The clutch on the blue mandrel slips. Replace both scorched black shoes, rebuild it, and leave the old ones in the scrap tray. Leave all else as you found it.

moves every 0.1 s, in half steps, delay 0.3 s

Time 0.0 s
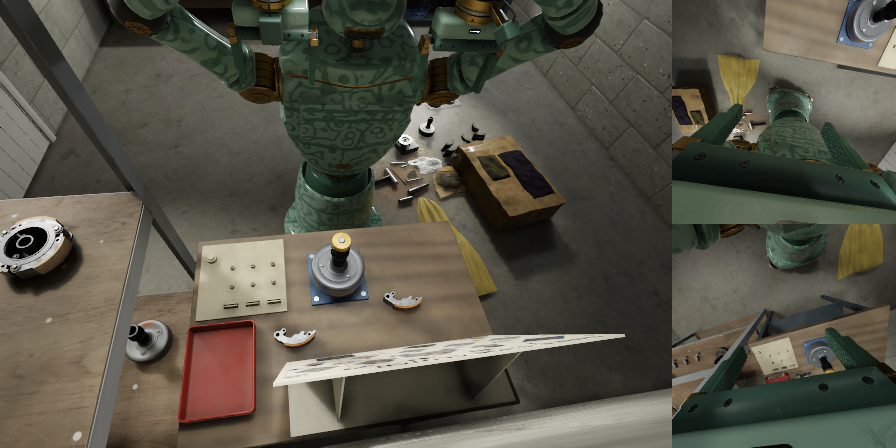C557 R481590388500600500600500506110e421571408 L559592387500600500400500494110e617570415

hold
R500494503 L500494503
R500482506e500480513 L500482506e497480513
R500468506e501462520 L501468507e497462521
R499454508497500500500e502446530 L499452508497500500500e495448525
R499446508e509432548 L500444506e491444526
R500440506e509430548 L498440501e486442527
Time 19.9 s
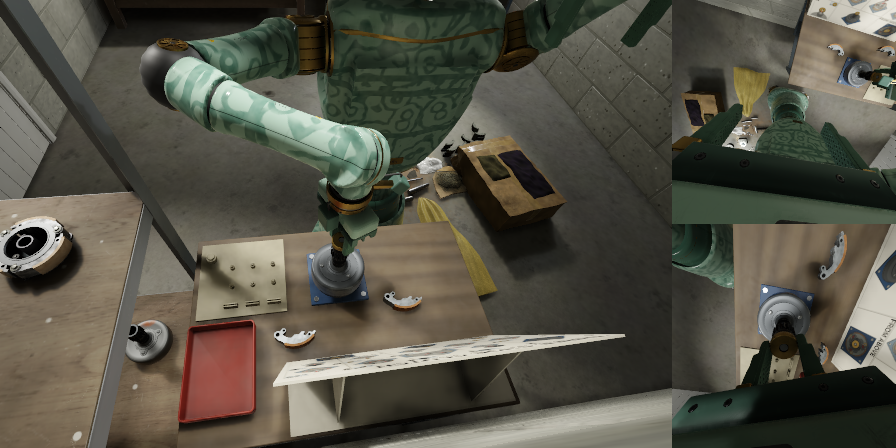C557 R512632328501600499566499425035e448573362 L593557363500600497401500487110e644531408

R498500501501392502500
R498500501501430502500
R498500501501472502500
hold
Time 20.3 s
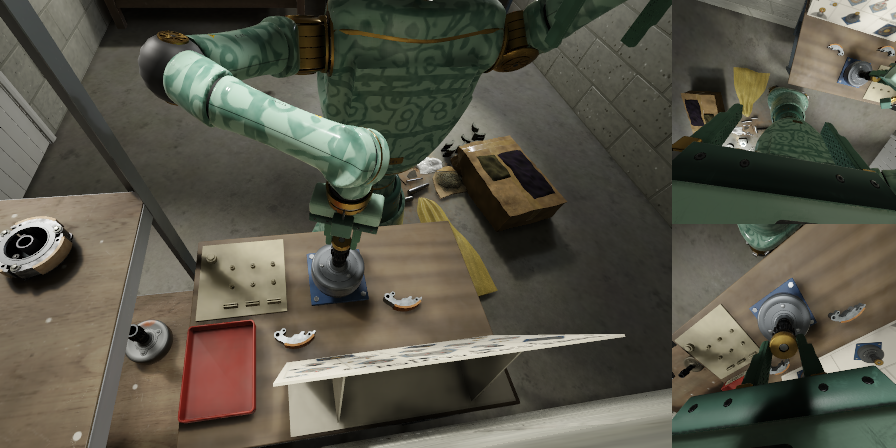C557 R512632328501600500600499497035e448571362 L593557363500600497401500487110e644531408

hold
R498500501500546503514
R498500501500592503509
R498498501498614501500
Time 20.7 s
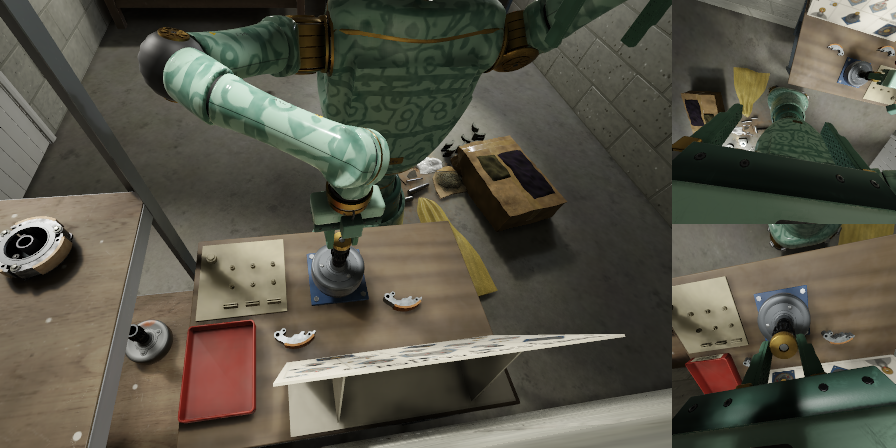C557 R512632328501600500598499519035e448571362 L593557363500600497401500487110e644531408

R500498500498616501500
R500500500500616500500
R500500500500616500500
R500500503497616500500
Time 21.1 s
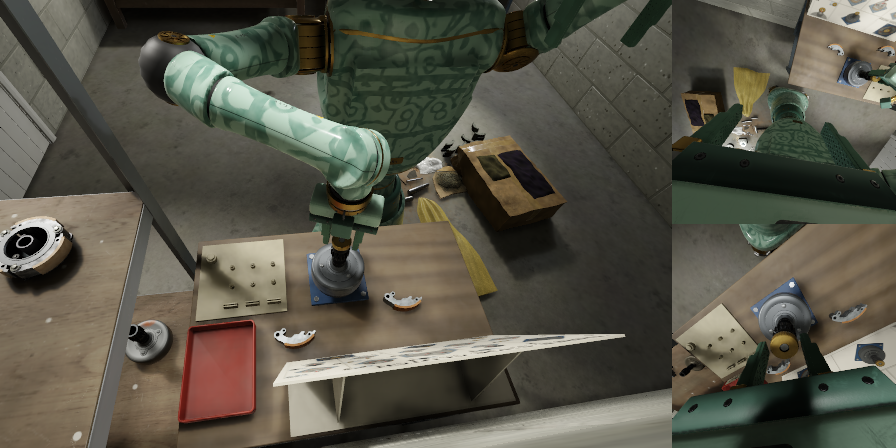C557 R512632328500600500591500458044e448573361 L593557363500600497401500487110e644531408

R500498503497616500500
R498498501498616501500
R500500500498616501500
R502500499498616501500
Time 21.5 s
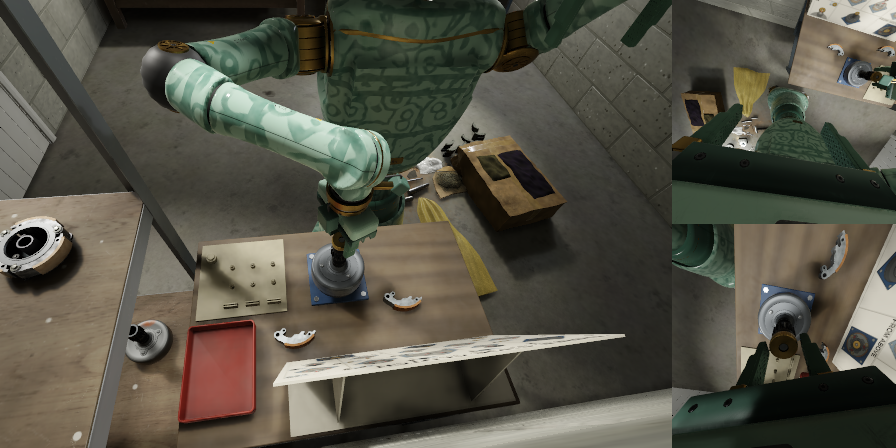C557 R512632328500600500530500405044e448575361 L593557363500600497401500487110e644531408

R501500502497616500500e499510498
R500498503497616500500
R500498503499616498500
R500500500500614500500
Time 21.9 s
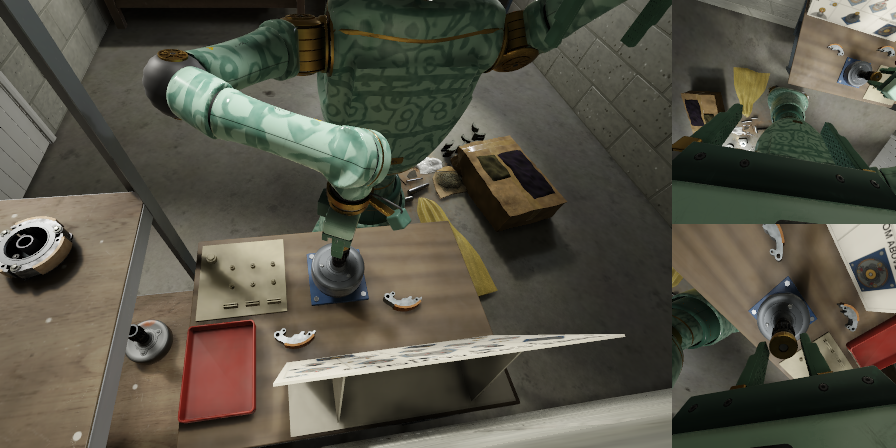C557 R512632328500600500450500413044e448578360 L593557363500600497401500487110e644531408

R500500500500616500500
R501500502498614501500
R501498502498614501500
R500498500498616501500
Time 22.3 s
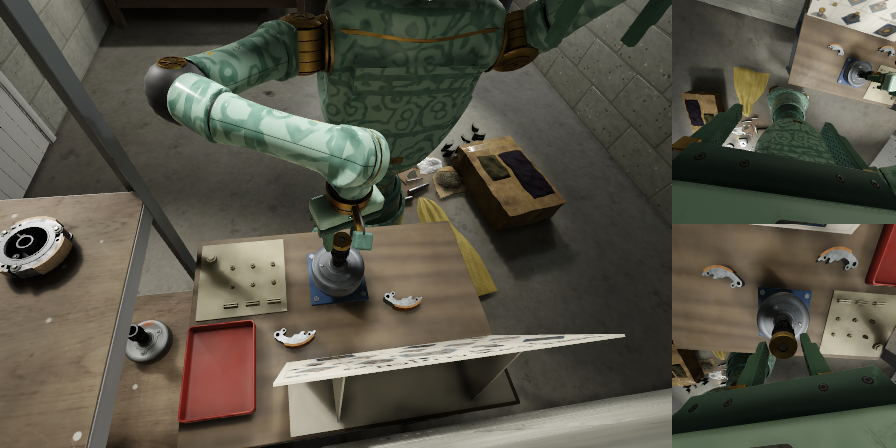C557 R512632328500600500402500478044e447581360 L593557363500600497401500487110e644531408

R500500500498616501500
R500500503498614501500
R500500503498614501500
R500500500497614500500
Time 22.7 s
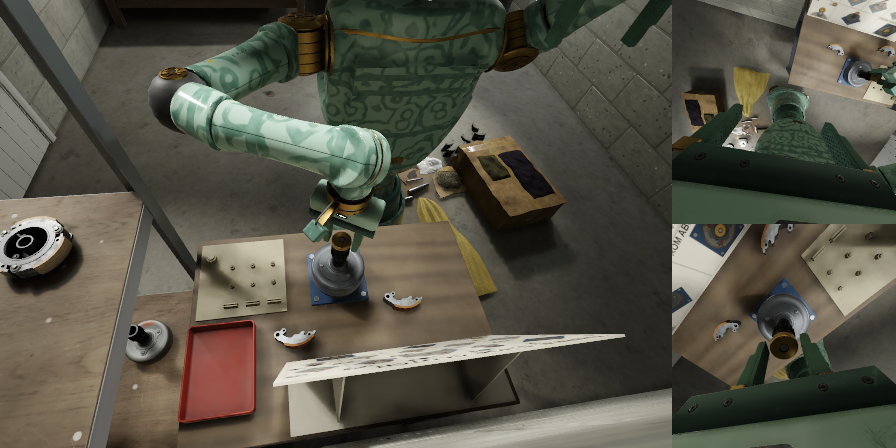C557 R512632328500600500418500557044e447585359 L593557363500600497401500487110e644531408

R500500500499614498500
R501500502500614500500
R500498503500616500500e503514497
R501498502498616501500
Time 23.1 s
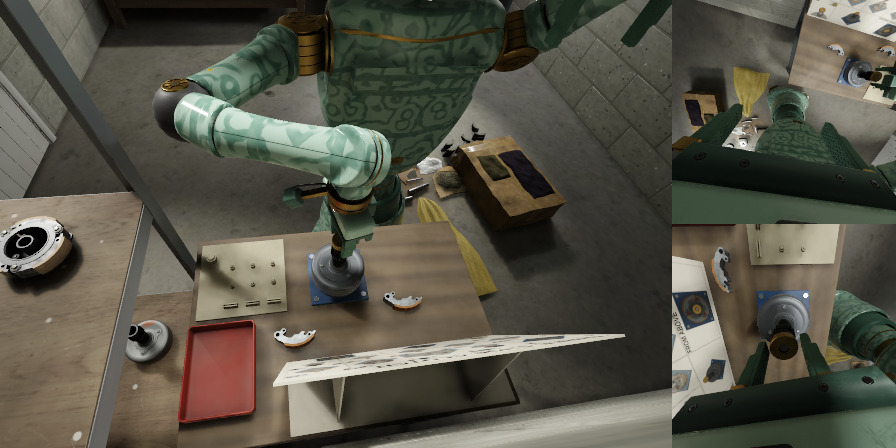C557 R512632328500600500487500599044e447589359 L593557363500600497401500487110e644531408

R500500500498608501500
R500500500500568500500
R498500501500528500500
hold
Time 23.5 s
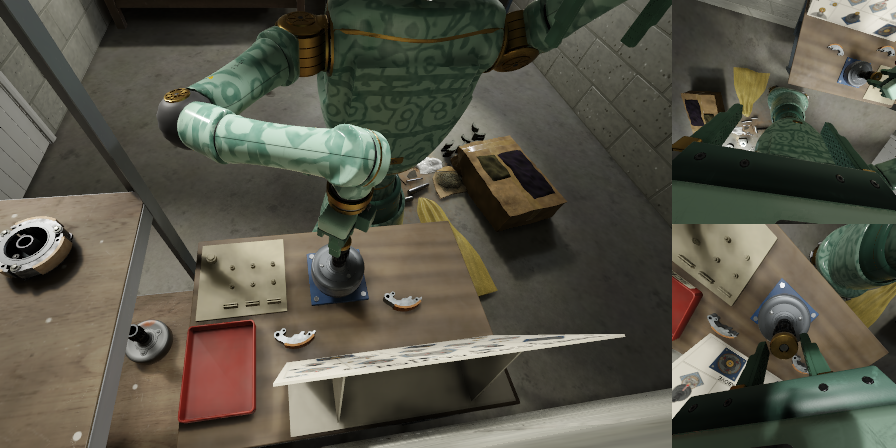C557 R512632328500600500564500577044e448593358 L593557363500600497401500487110e644531408

R500498503500498500460
R501498502500498500460
R500498500500500500465
hold
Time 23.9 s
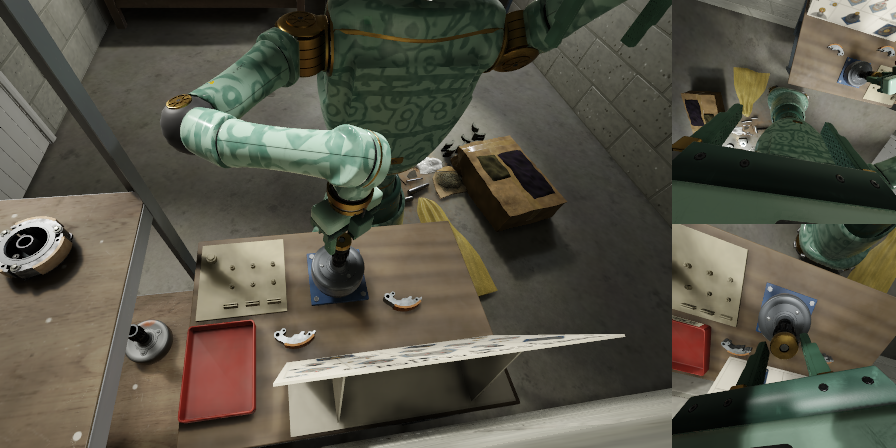C557 R512632328500600500579500562043e448594358 L593557363500600497401500487110e644531408

R500498500500492500500
R500498500500454500500
R500498500500412500500
R500498500502388499500
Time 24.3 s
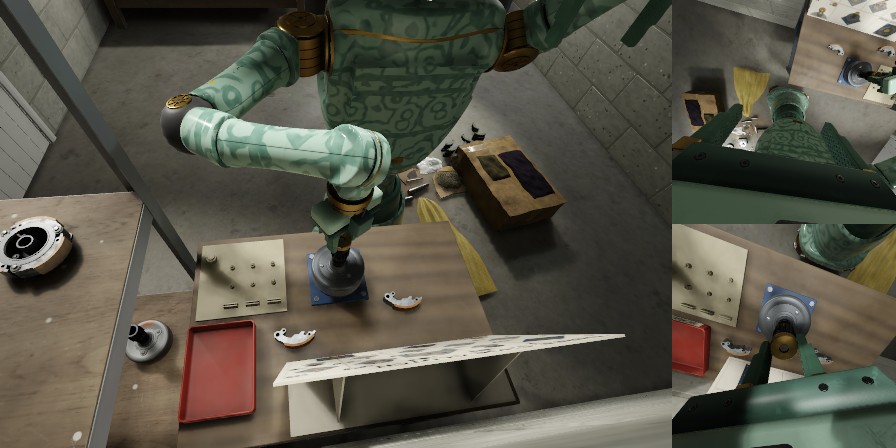C557 R512632328500600500577500564035e448594358 L593557363500600497401500487110e644531408

R500498500502386499500
R500498500502384499500
R500498500503384500500
R500498500503384500500
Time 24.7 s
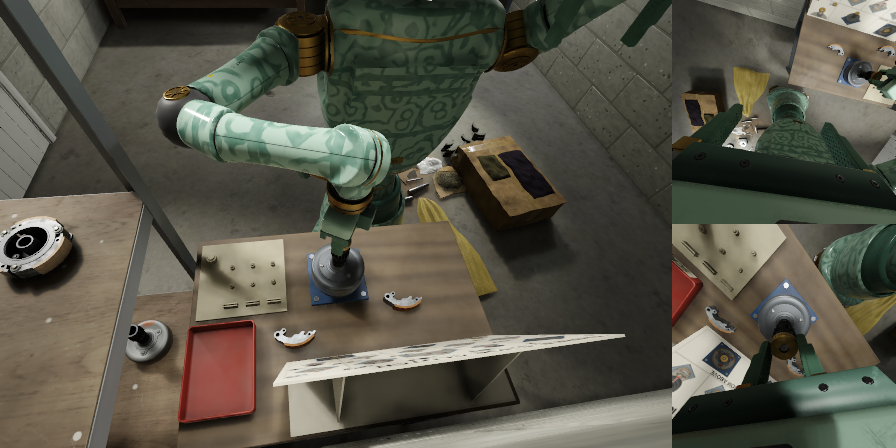C557 R512632328500600500518500598035e447590359 L593557363500600497401500487110e644531408

R500498500503384500500
R500498500503384500500
R498498501501384502500
R498498501501386502500
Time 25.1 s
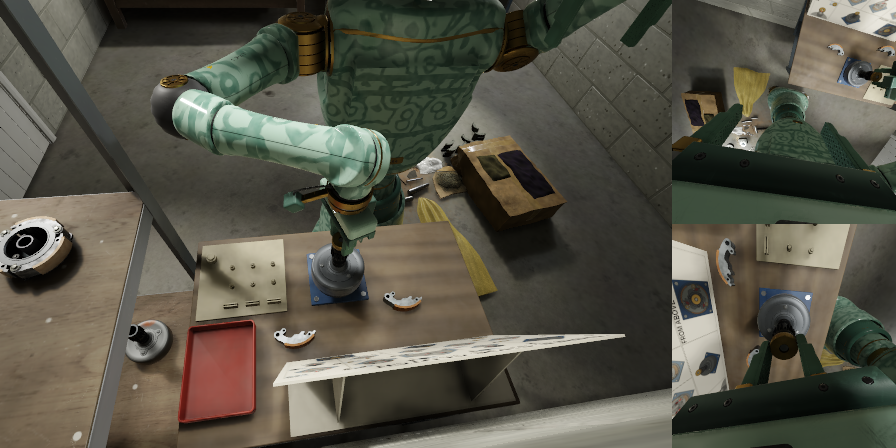C557 R512632328500600500439500579035e447585359 L593557363500600497401500487110e644531408

R498498501501386502500
R498498501501384502500
R498498501501384502500
R498498501501386502500
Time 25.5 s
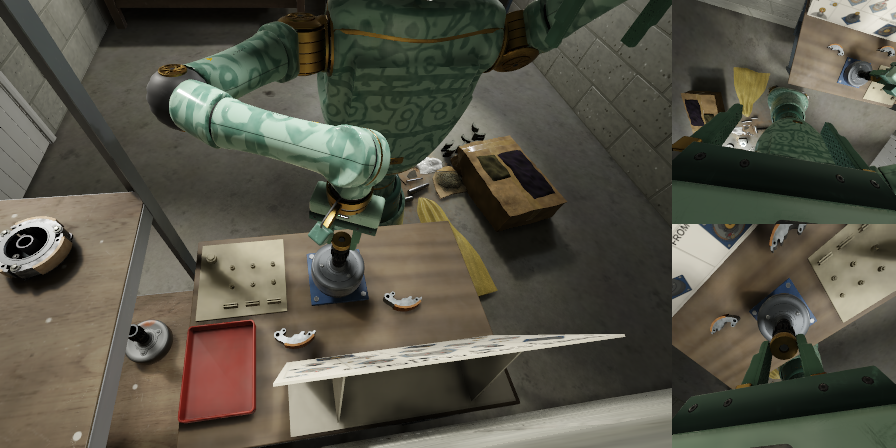C557 R512632328500600500400501509035e447582360 L593557363500600497401500487110e644531408

R498498501501384502500
R498498501501384502500
R498498501501386502500
R498498501501386502500
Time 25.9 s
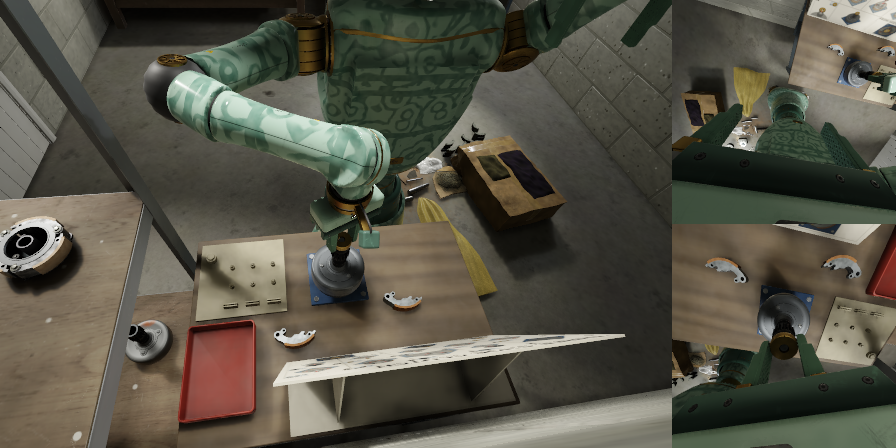C557 R512632328501600500427500432035e447578361 L593557363500600497401500487110e644531408

R498498501501384502500
R497498500503384500500
R497498500503384500500
R497498500501384502500
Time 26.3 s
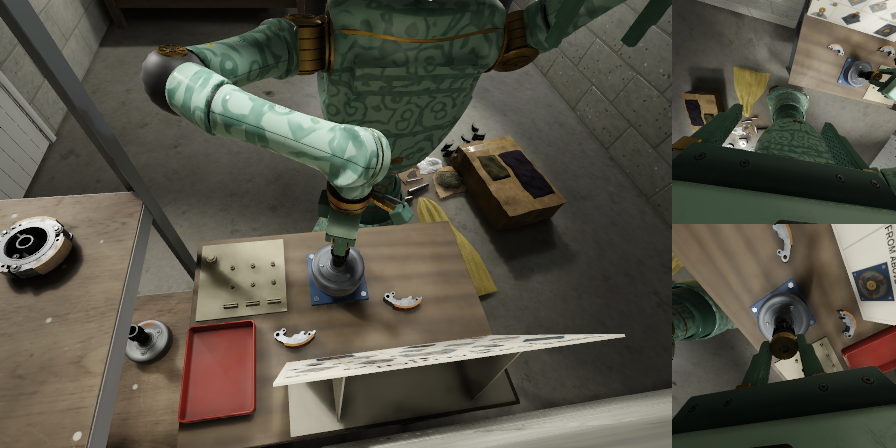C557 R512632328500600499500499400035e448575361 L593557363500600497401500487110e644531408

R497498500501384502500
R497498500501386502500
R497498500501386502500
R497498500501386502500
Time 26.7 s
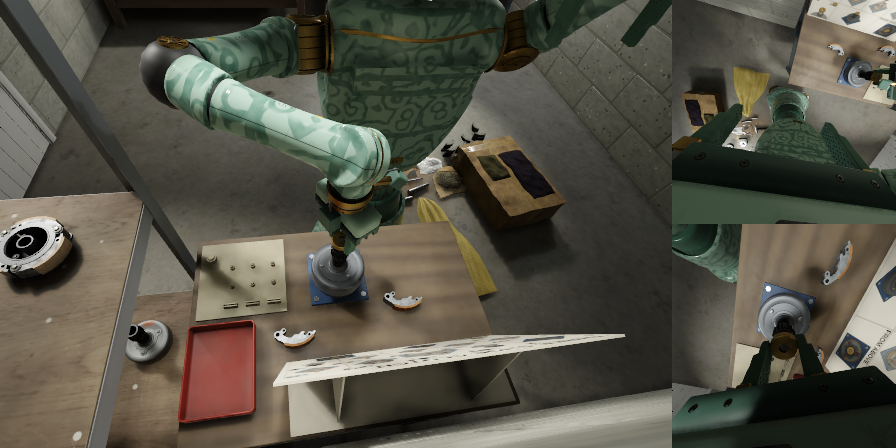C557 R512632328501600500574499433035e448573362 L593557363500600497401500487110e644531408

R497498500501392502500
R497498500501430502500
hold
hold
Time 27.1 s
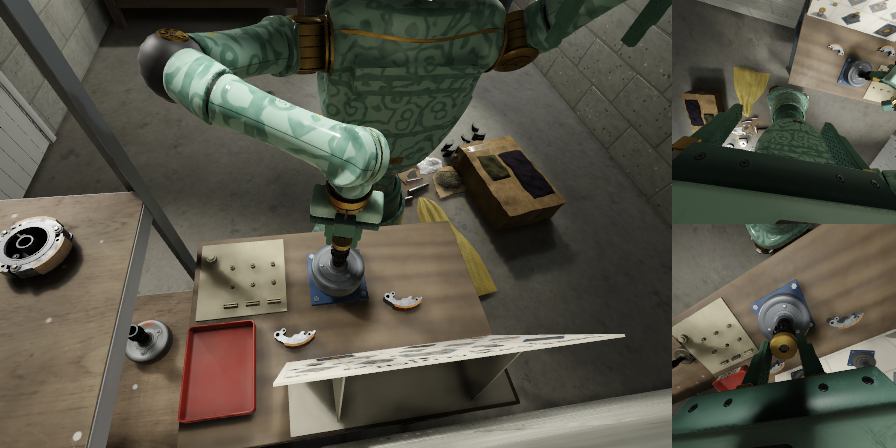C557 R512632328501600500600499507035e448571362 L593557363500600497401500487110e644531408

hold
R497498500500546503515
R497498500500592503509
R500500500498614501500
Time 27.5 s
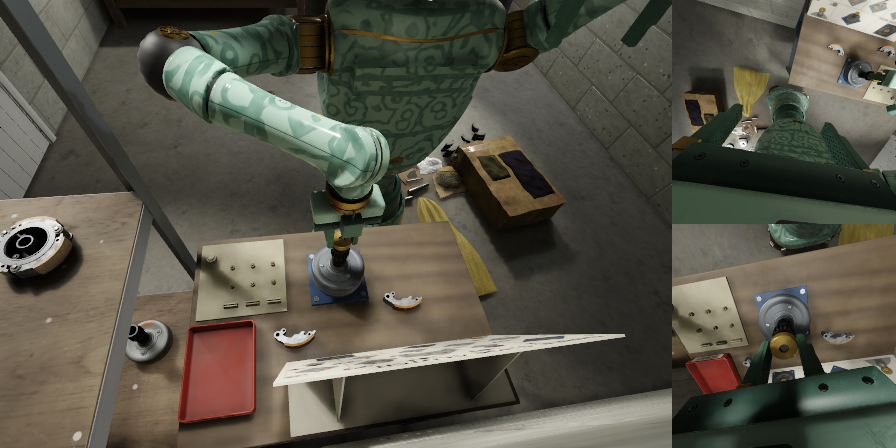C557 R512632328501600500598499519035e448570362 L593557363500600497401500487110e644531408

R501500502498618501500
R501500502500616500500
R500498500499614498500
R498500501498614501500
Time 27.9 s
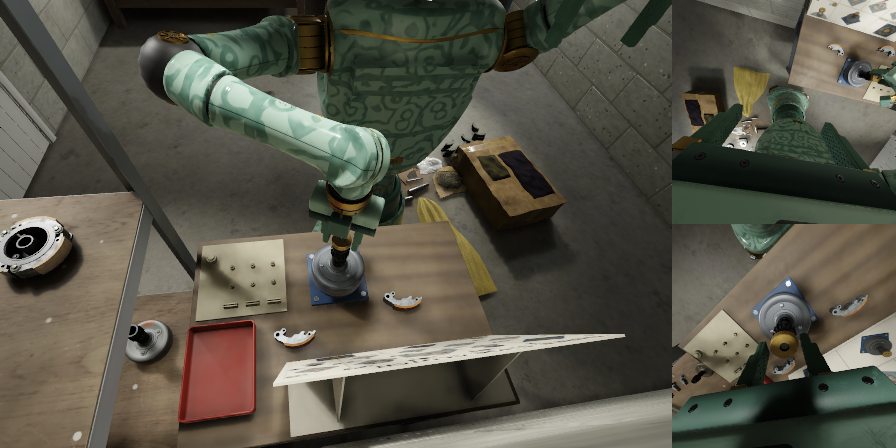C557 R512632328500600500586500448044e448572362 L593557363500600497401500487110e644531408

R500500503498614501500
R501498502498616501500
R501498502497616500500
R498500501497616500500
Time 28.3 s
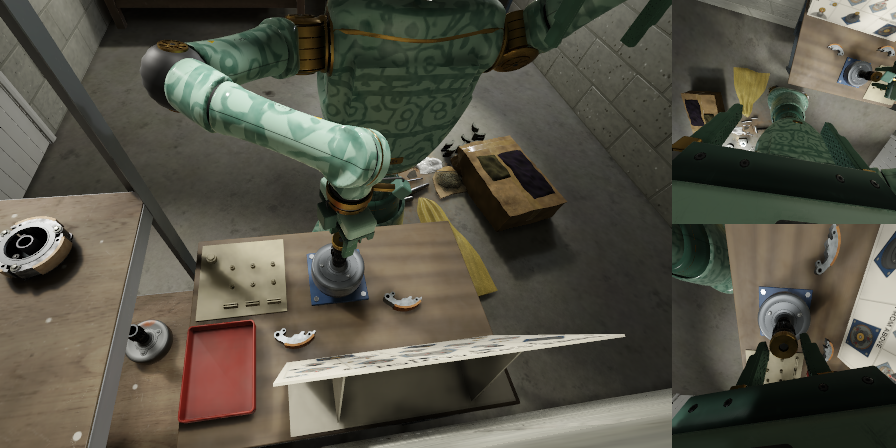C557 R512632328500600500521500402044e448575361 L593557363500600497401500487110e644531408

R498500501499614498500e497508500
R500500500500614500500
R500498500498616501500
R501498502498616501500
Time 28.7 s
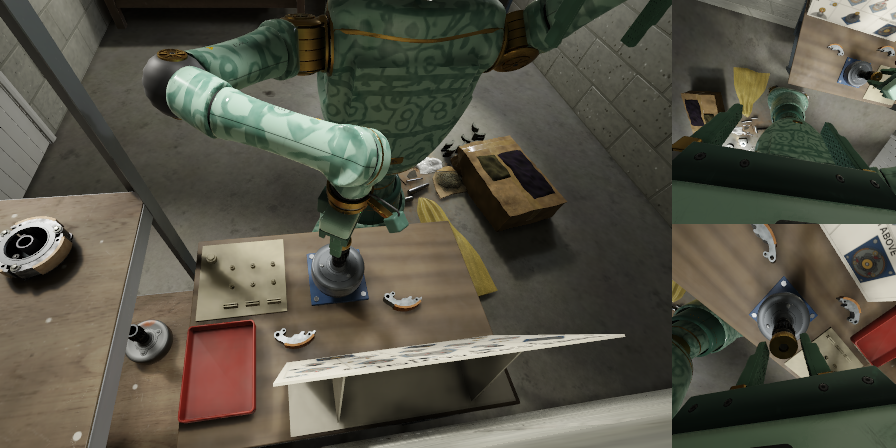C557 R512632328500600500442500419044e447578361 L593557363500600497401500487110e644531408

R501500502498616501500
R500500500498614501500
R500500500498616501500
R501498502497616500500
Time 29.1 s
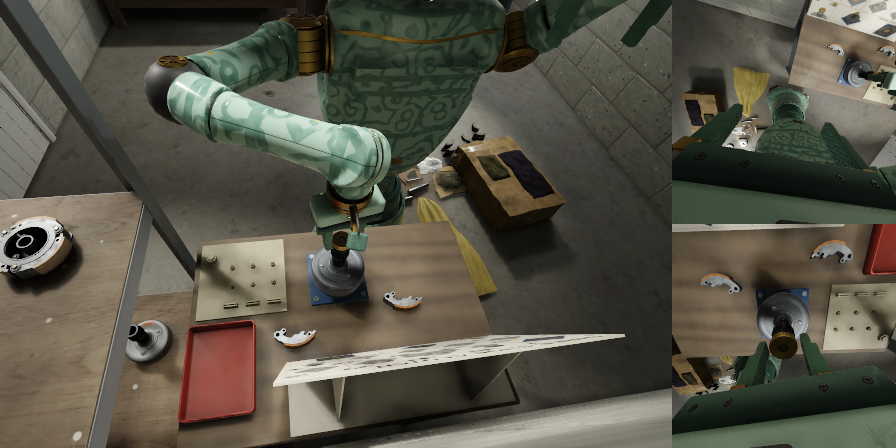C557 R512632328500600500401500488044e447580360 L593557363500600497401500487110e644531408

R500500503497614500500
R500500503500614500500
R500500500500616500500
R500500500498614501500
